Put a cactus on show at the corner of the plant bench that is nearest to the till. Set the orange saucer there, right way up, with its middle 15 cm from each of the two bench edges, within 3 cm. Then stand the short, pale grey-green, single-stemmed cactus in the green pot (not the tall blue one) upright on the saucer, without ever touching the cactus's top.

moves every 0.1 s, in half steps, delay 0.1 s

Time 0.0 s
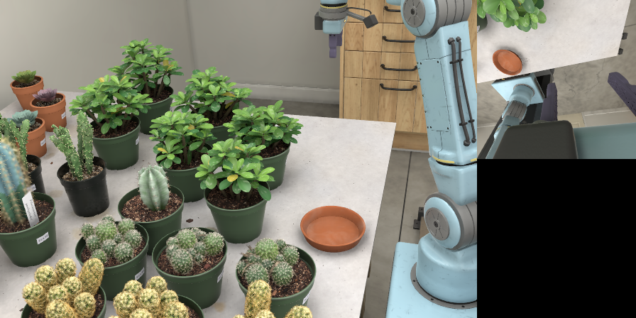C532 R545631579499600500530500595072e582581507

hold
E490493
E465475
E436454
E417441
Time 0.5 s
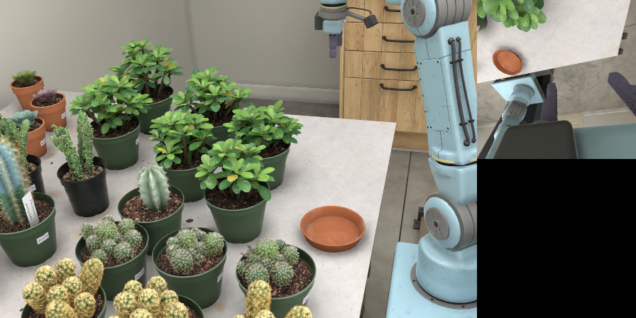C532 R545631579499600500530500595072e582581507

E420443
E443460
hold
hold
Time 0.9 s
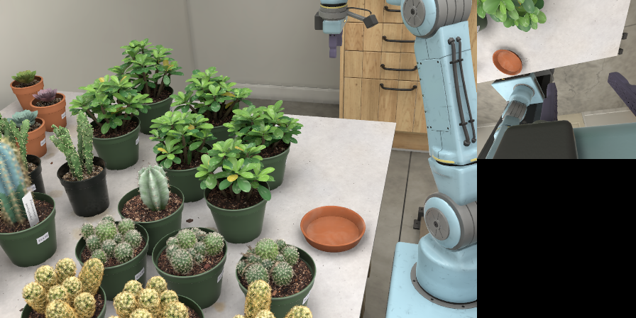C532 R545631579499600500530500595072e582581507

hold
hold
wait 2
R502524480496504501460
R503550458491506504460
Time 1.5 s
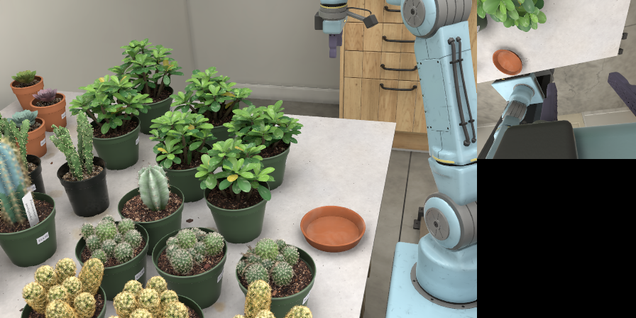C532 R545631579499600500530500595072e582581507

R504568442489508506460
R504580433486510507460
R505584428486510507467
R505584428487512505500
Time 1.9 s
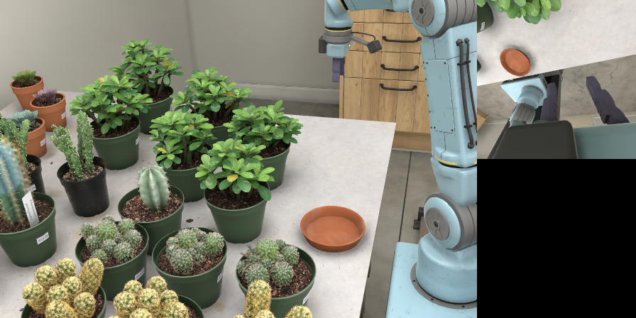C532 R546645568495600491535510593035e585579501

R505582429487512505500
R505584429486510507500
R505584428486510507500
R505584429486512507500
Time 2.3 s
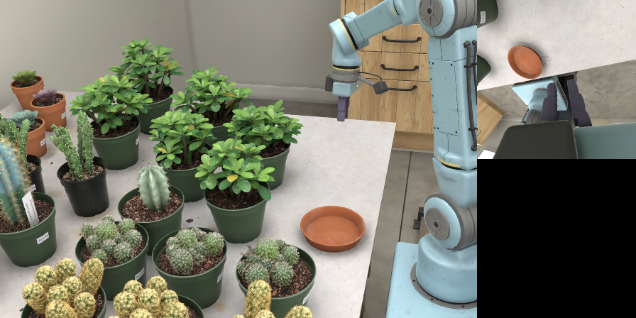C532 R547664552489598481542521588016e587578496

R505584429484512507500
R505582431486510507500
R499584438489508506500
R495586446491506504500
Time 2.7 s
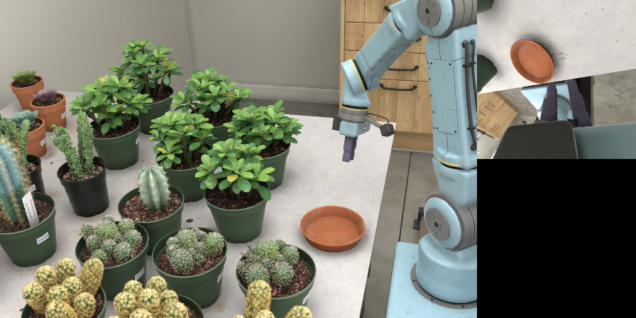C532 R549683536482594472548533581016e586578498

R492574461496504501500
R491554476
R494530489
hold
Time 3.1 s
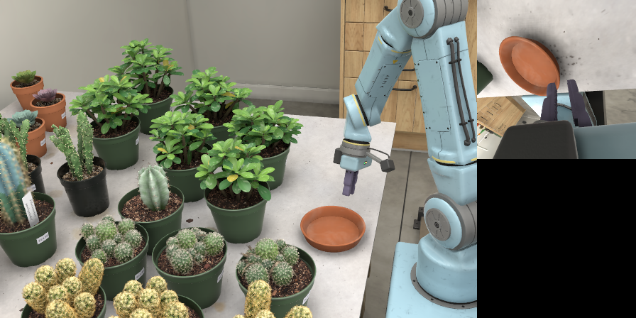C532 R547699527480593468550537578016e580582508

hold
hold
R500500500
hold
